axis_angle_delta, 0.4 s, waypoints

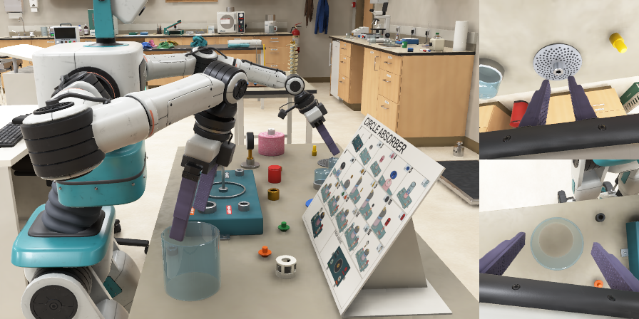R 232 -326 141, -26 10 -96, 35 94 1, 122. L 735 379 51, 53 -5 -85, 10 99 0, 33. Base. Camera 214 -1178 506, 12 95 -29, 99 -13 -1

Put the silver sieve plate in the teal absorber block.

right position: 0.0 -0.2 -0.2; rotation: -0.96 0.01 0.29 0.4
left position: -0.2 -0.1 -2.5; rotation: -0.08 -0.69 0.72 0.2
base: 0.0 0.0 0.0
